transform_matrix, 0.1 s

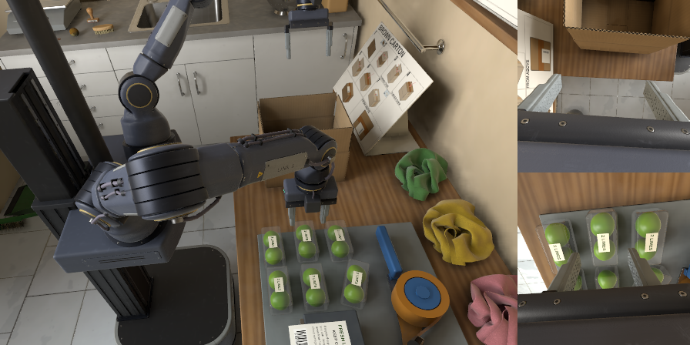R 487 -227 987, 0 0 -100, 100 -4 0, 62. L 578 265 1153, -2 -38 -93, -100 3 0, 110. Base. Camera 351 -725 1657, 4 71 -71, 99 -10 -5
right matrix: 0.040 0.999 0.000 0.487 0.999 -0.040 -0.001 -0.227 -0.001 0.000 -1.000 0.987; gripper: 0.062
left matrix: -0.027 -1.000 -0.015 0.578 -0.926 0.031 -0.377 0.265 0.377 0.004 -0.926 1.153; gripper: 0.110
base: 0.000 0.000 0.000

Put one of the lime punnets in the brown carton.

right matrix: 0.040 0.999 0.000 0.486 0.999 -0.040 -0.001 -0.227 -0.001 0.000 -1.000 0.970
left matrix: -0.027 -1.000 -0.015 0.578 -0.926 0.030 -0.377 0.265 0.377 0.004 -0.926 1.153
